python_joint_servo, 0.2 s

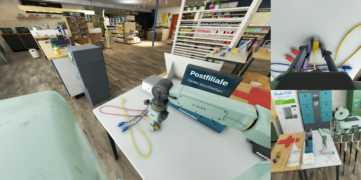R joints 32 106 -76 130 -70 90 11, 507 209 19, 0 1 -100, -100 1 0, 28. Torso joints 579. Base. Camera 217 63 476, 57 59 -58, 72 -69 0
arm.servo_j([0.556, 1.845, -1.335, 2.270, -1.214, 1.563, 0.185])
arm.gripper.move(0.028)
torso.move(0.579)
base.move(0.000, 0.000, 0.000)

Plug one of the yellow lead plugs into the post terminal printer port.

arm.servo_j([0.556, 1.847, -1.330, 2.268, -1.210, 1.566, 0.184])
